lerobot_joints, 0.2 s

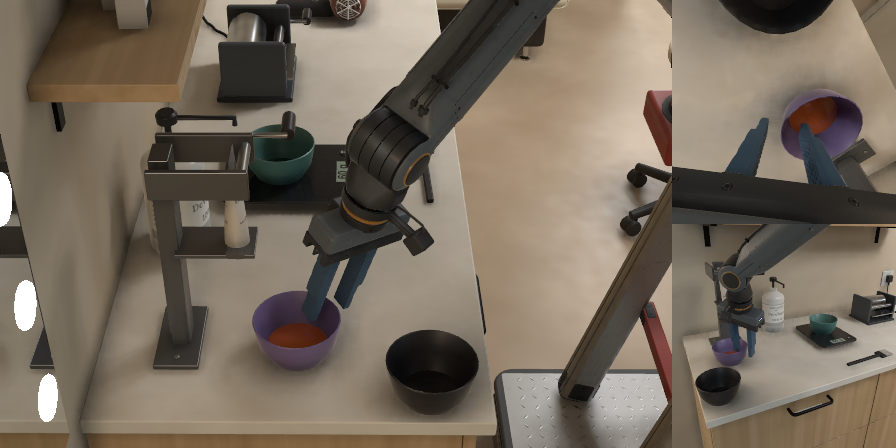R joints -38 39 87 -21 47 103, 642 375 933, 28 -11 -95, 76 63 15, 44. Torso joints 623. Camera 607 1444 1853, 2 -80 -59, -100 -1 -1
{"j1.pos": -37.9, "j2.pos": 38.6, "j3.pos": 87.2, "j4.pos": -20.8, "j5.pos": 46.9, "j6.pos": 102.9, "grip.pos": 35, "t1.pos": 623.3}

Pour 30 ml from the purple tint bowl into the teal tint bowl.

{"j1.pos": -37.9, "j2.pos": 38.7, "j3.pos": 87.4, "j4.pos": -20.9, "j5.pos": 46.5, "j6.pos": 103.0, "grip.pos": 35, "t1.pos": 623.3}
